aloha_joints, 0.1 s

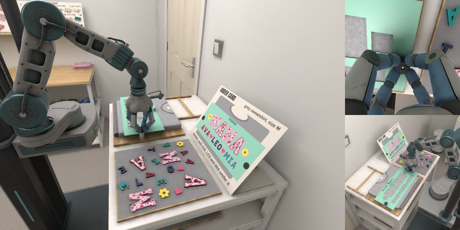R joints 105 -114 18 111 0 51 136, 372 -102 70, 0 0 -100, -59 -81 0, 19, tips 0 -18 158, 19 0 157, 0 20 158, -19 0 157. Torso joints 576. Base. Camera 307 -775 507, 26 83 -49, 96 -28 2
[1.831, -1.993, 0.318, 1.942, -0.003, 0.885, 2.371, 0.12, 0.000, -0.018, 0.158, 0.019, 0.000, 0.157, 0.000, 0.020, 0.158, -0.019, 0.000, 0.157, 0.576, 0.000, 0.000, 0.000]

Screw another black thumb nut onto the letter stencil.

[1.899, -2.045, 0.352, 1.898, -0.004, 0.893, 2.844, 0.03, 0.000, -0.007, 0.152, 0.003, 0.001, 0.148, 0.000, 0.002, 0.148, -0.003, 0.001, 0.149, 0.577, 0.000, 0.000, 0.000]
